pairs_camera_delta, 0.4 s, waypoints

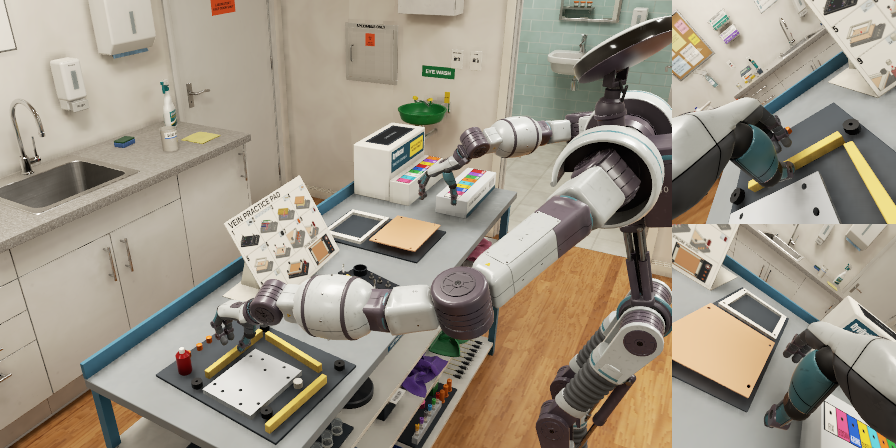R 375 -97 2198, 3 90 44, -85 -21 49, 100, tips 22 -2 153, 30 119 155, 6 119 154. L -268 308 1576, -16 83 54, 81 42 -40, 26, tips 22 -35 153, 33 -81 155, 9 -81 154. Base. Camera 1023, -3 -90 -44

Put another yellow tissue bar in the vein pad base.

R: position x=+0 y=+0 z=+0 grip=-1 thumb thumb_x=+0 thumb_y=+0 thumb_z=+0 middle middle_x=+0 middle_y=-1 middle_z=+0 | L: position x=+1 y=+21 z=+11 grip=-1 thumb thumb_x=+0 thumb_y=+0 thumb_z=+0 index index_x=+0 index_y=+0 index_z=+0 middle middle_x=+0 middle_y=+0 middle_z=+0
